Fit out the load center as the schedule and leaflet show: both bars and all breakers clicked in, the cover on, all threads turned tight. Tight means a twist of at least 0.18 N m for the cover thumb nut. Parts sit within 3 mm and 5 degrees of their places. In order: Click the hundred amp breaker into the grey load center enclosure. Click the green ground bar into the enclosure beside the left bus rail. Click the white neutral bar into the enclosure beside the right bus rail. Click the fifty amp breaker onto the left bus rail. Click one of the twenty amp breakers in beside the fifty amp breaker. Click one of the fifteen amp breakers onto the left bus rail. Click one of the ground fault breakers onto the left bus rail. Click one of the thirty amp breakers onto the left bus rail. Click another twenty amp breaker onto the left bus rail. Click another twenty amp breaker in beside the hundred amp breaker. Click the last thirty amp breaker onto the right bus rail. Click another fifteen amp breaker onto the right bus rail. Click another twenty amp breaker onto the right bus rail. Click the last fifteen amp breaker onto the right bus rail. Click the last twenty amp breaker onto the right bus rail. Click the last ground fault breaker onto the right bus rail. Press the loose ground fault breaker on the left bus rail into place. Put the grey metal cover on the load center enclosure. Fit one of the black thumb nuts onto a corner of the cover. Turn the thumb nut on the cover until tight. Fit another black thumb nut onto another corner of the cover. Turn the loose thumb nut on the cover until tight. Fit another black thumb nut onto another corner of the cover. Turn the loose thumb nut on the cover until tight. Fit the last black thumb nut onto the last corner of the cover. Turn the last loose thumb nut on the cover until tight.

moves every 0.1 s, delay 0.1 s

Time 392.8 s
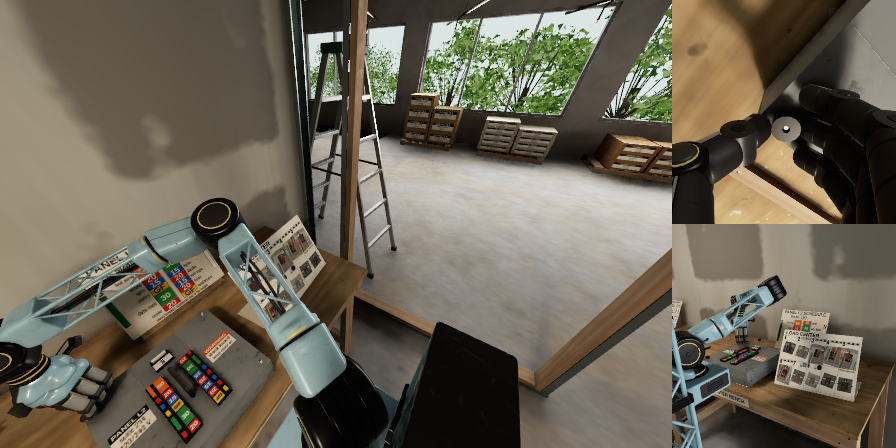C533 R335676308500600500599500512024t500477676i530520678m500524678r470519678e426582375

R500500501500529500500t500515494i500495498m500490497r500495498
R500500501500540500500t500519492i500492497m500488496r500492497e502486494
R501499500500544500500
R502499500500545500500t500517493i500495499m500486496r500494499e502484491
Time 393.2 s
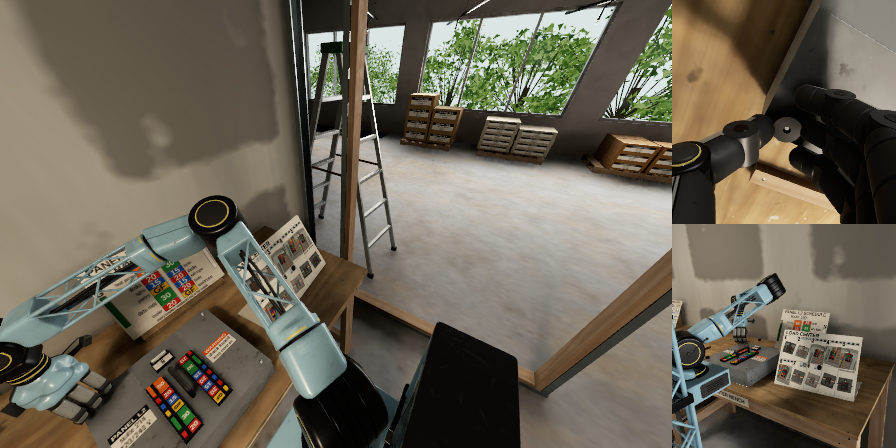C533 R335677309500600500598500478020t500480675i530515676m500524678r470515676e426578374

R502499500501546500500r500497500
R502499499500546500500i500498500m500485496e502482489
R502499499500546500500t500517493i500498500r500499500
R502499499500546500500e501482488
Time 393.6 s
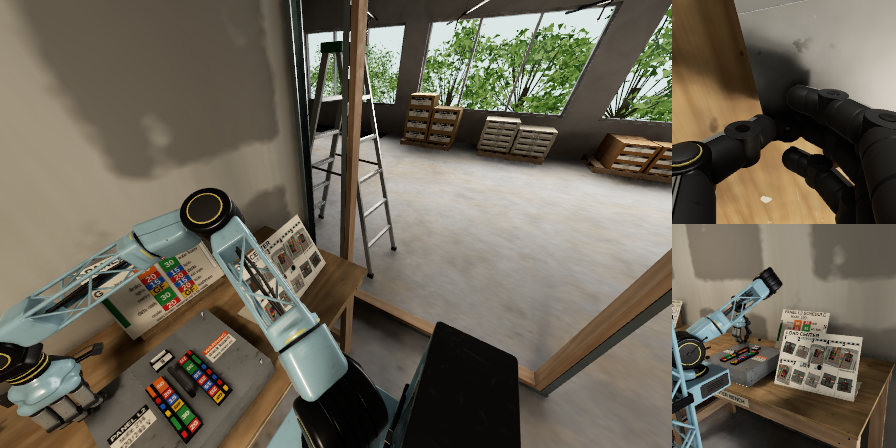C533 R335676309500600500564500424019t500481675i530511675m500524678r470510675e427571370

R502499498500547500500t500515494i500500501
R502499498500547500500t500514495i500501500m500486496r500501500e501482486
R502499498500546500500t500513495
R501500497500546500500t500512495i500502500m500487496r500502500e500482483
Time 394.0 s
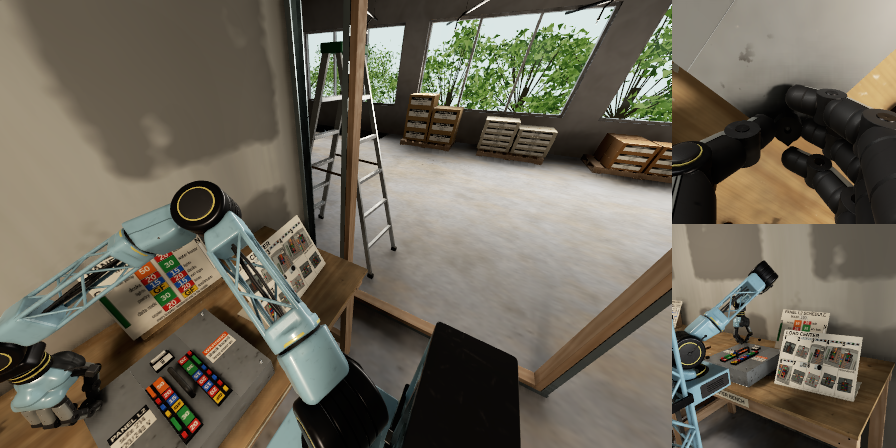C533 R335676309500600500504500400019t500481675i530510675m500524679r470509675e427564364

R501499498500547500500t500512496m500488497r500502501
R500499498500548500500t500511496e499482481
R500500497500549500500t500512496
R500500497500549500500e499483479
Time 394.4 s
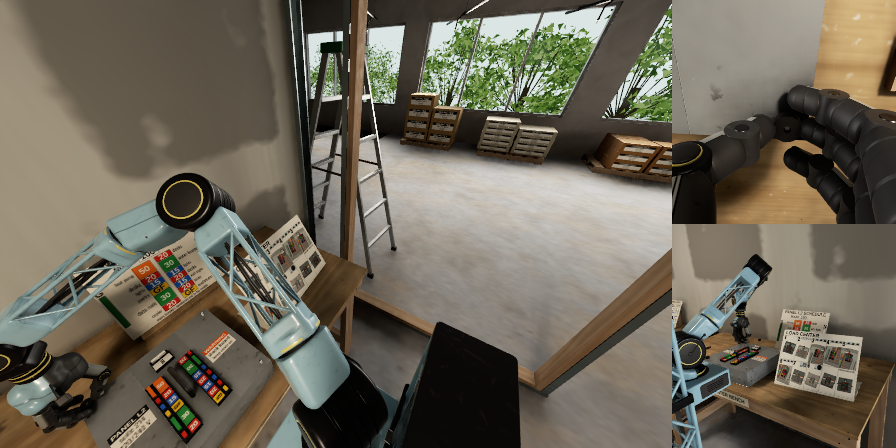C533 R336676309500600500441500419020t500480676i530512675m500523679r470512676e428556357

R500500498500548500500
R499500498500548500500e499485479
R499499498500548500500t500511496i500501501m500490497r500501500
R499500498500549500500
